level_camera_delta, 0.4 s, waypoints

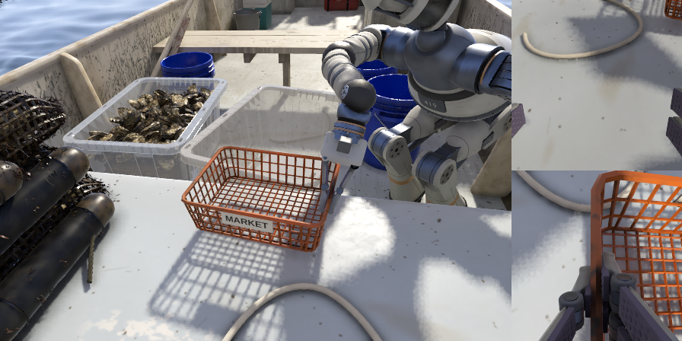R 121 489 566, -31 82 -49, -93 -15 34, 4. L 417 424 303, -79 61 1, 2 0 100, 120. Camera 996, -3 57 82, 100 6 0

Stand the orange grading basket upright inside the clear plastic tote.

R502478515500500501496 L500500500
